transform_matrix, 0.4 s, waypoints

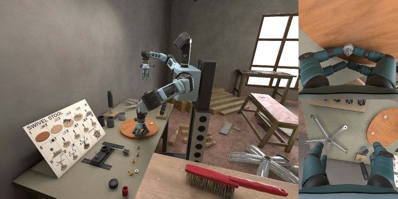R 376 -289 389, 0 0 -100, 0 100 0, 112, tips 19 -66 131, 19 66 131, -19 66 131, -19 -66 131. L 357 182 20, 0 0 -100, -76 -65 0, 15, tips 19 16 109, 19 -16 109, -19 -11 107, -19 4 106. Base. Camera 227 1143 670, 7 -94 -34, -100 -8 2
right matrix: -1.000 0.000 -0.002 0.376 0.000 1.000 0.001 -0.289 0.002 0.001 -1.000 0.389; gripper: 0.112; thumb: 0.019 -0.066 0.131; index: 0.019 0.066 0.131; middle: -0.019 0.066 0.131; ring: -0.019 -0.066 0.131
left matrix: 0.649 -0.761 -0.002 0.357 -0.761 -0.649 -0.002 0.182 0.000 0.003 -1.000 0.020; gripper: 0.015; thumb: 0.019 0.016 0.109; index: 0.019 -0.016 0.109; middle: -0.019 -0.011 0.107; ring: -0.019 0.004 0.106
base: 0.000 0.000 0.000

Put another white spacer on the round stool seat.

right matrix: -1.000 0.000 -0.003 0.376 0.000 1.000 0.002 -0.289 0.003 0.002 -1.000 0.389
left matrix: 0.649 -0.761 -0.002 0.357 -0.761 -0.649 -0.002 0.182 0.000 0.002 -1.000 0.020; gripper: 0.027; thumb: 0.019 0.023 0.109; index: 0.019 -0.023 0.109; middle: -0.019 -0.018 0.107; ring: -0.019 0.014 0.107
